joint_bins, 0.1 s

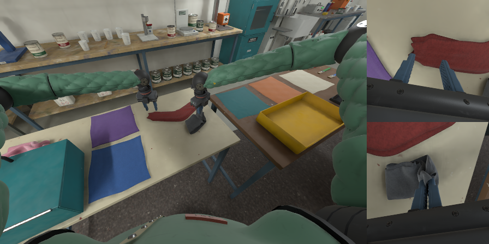R joints 104 39 -121 114 -94 69 38, 696 -156 80, 5 -8 -100, 58 -81 9, 5. L joints 87 42 -100 104 86 -75 55, 758 143 68, 0 -7 -100, -13 -99 7, 49. Torso joints 680. Base. Head -5 48. Camera 136 -7 620, 66 -6 -75, -9 -100 0

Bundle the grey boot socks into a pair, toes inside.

129 124 126 130 122 133 138 0 128 128 128 128 128 128 128 114 128 128 128 128 128 128
